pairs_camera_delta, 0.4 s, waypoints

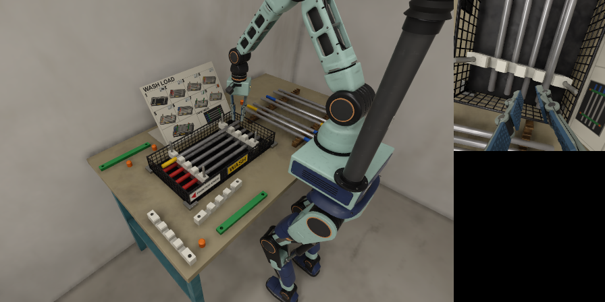R 52 -164 1153, 0 76 65, -97 -16 20, 28. Base. Camera 752, -1 -76 -65

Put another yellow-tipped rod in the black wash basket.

position x=+128 y=-55 z=+62 rotation rx=-0.1 ry=-13.9 rz=-12.5 grip=-1 | base forward=+0 left=+0 turn_left=+0.0
